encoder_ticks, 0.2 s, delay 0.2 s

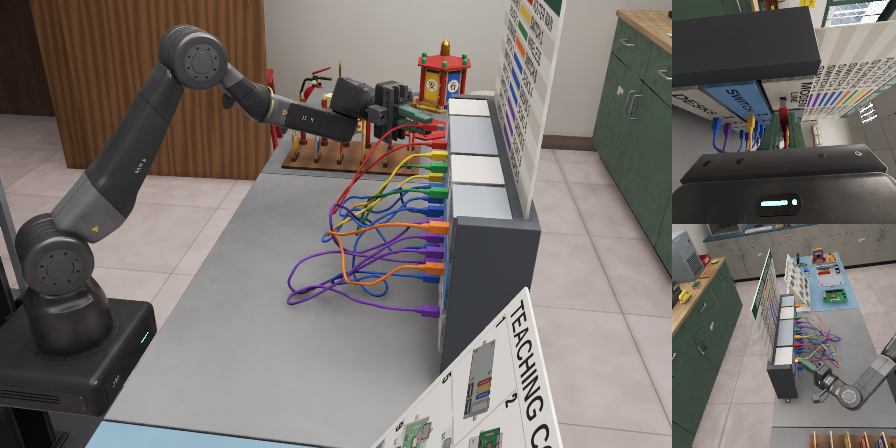R joints -39 50 63 -92 85 23, 706 248 204, 71 -71 0, 0 0 100, 11. Torso joints 253. Base. Camera 699 -854 591, -13 87 -48, 99 14 0
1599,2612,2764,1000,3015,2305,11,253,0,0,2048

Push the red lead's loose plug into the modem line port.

1606,2618,2752,994,3000,2298,0,253,0,0,2048
